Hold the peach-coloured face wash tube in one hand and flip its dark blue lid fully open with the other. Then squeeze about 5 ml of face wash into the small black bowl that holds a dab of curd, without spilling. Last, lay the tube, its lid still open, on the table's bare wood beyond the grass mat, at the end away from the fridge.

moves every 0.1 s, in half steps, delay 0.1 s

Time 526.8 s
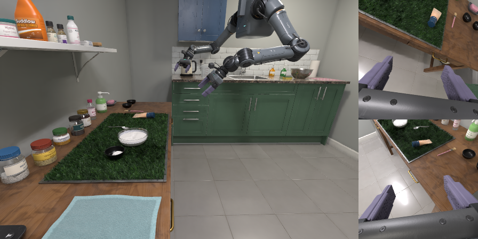C520 R505531634462559428409492541094e591481727 L534549507432572515488469594094e657490499

hold
R500504500 L500504500
R500514500e500512500 L500512500e500512500
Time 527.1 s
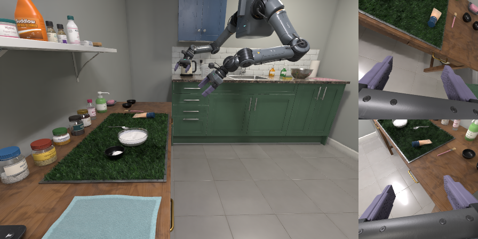C520 R505531634462559428409492541094e591481727 L534549507432572515488469594094e657490499

R502526500e500526500 L500524500e500526500
R502536500e500538500 L500536500e500536500
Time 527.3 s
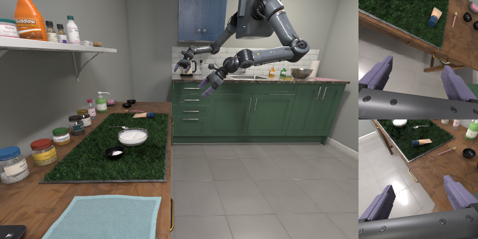C520 R505533634462559428409493541094e591482727 L534551508432572515488469594094e657491499

R500544500e500542498 L500546500e500542502
R500548500e500544498 L500548500e500544502
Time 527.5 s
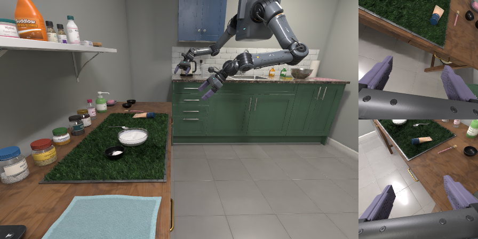C520 R505537634462559428409493541094e591486727 L534556508432572515488469594094e657495499

R500546498e500542498 L500546500e500542500
R500542498e500540500 L500542500e500540500
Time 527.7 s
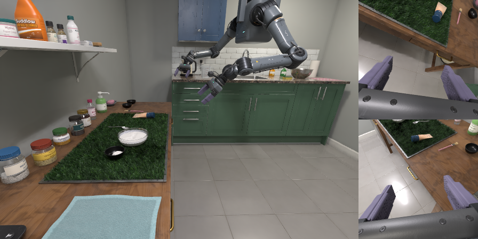C520 R505543634462559428409493541094e591491727 L534561508432572515488469594094e657500499

R500540500e500540500 L500540500e500540500
R500540502e500540500 L500540500e500540500
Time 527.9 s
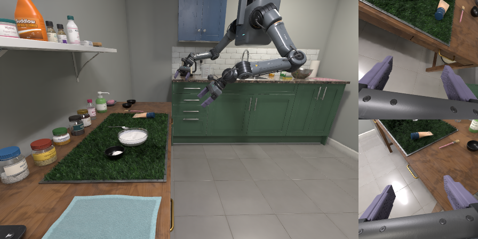C520 R505546633462559428409493541094e591495727 L534565507432572515488469594094e657505499

R500538500e500540500 L500538500e500540500
R500538500e500540500 L500538500e500540500
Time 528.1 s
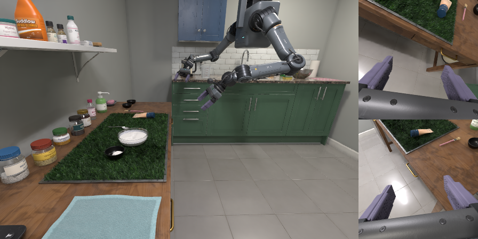C520 R505552634462559428409493541094e591500727 L534571508432572515488469594094e657509499

R498538500e500540500 L500538500e500540500
R500540500e500540500 L500542500e500540500
